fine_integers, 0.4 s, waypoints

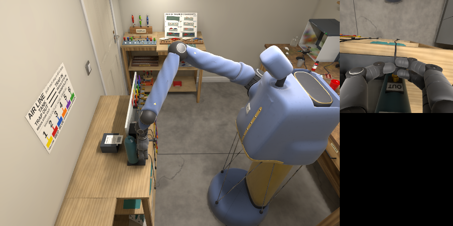R 811 103 920, 2 0 -100, -1 100 0, 1, tips 0 -14 160, 15 7 161, -15 13 162. Base. Camera 657 935 2076, -1 -73 -69, -100 1 0
81063,10302,92042,-220,31231,5,102,0,-1383,16000,1517,655,16124,-1517,1282,16177,0,0,0

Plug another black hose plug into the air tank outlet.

81373,10343,92109,-212,31221,31,0,0,613,14594,1517,-934,15015,-1517,-605,15067,-4,5,5
